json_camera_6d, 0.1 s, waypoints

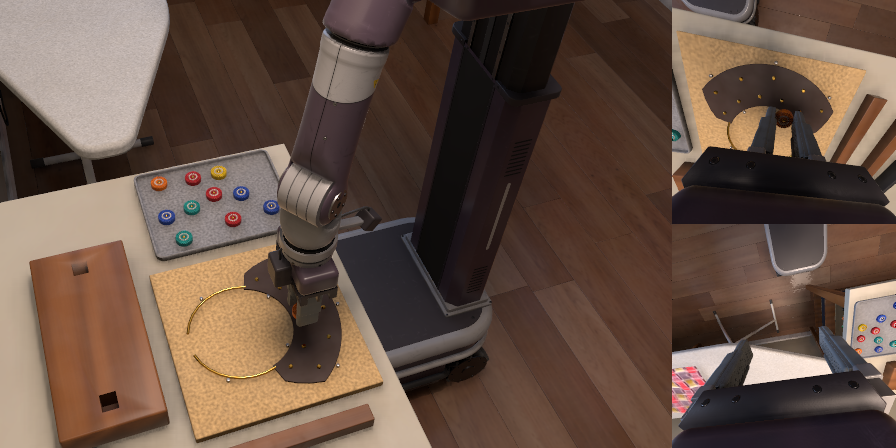R -155 -434 1287, -7 66 75, 36 72 -60, 94. L -44 110 1040, -8 65 75, 36 72 -59, 24. Base. Camera 924, 7 -66 -75
{"right": {"position": [-0.155, -0.434, 1.287], "rotation": [0.931, -0.227, 0.284, 0.357, 0.719, -0.597], "gripper": 0.094}, "left": {"position": [-0.044, 0.110, 1.040], "rotation": [0.930, -0.222, 0.292, 0.358, 0.723, -0.591], "gripper": 0.024}, "base": [0.000, 0.000, 0.000]}

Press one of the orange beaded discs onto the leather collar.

{"right": {"position": [-0.156, -0.434, 1.287], "rotation": [0.931, -0.227, 0.285, 0.357, 0.718, -0.597], "gripper": 0.094}, "left": {"position": [-0.040, 0.127, 1.032], "rotation": [0.931, -0.227, 0.285, 0.357, 0.718, -0.597], "gripper": 0.000}, "base": [0.001, 0.000, -0.001]}
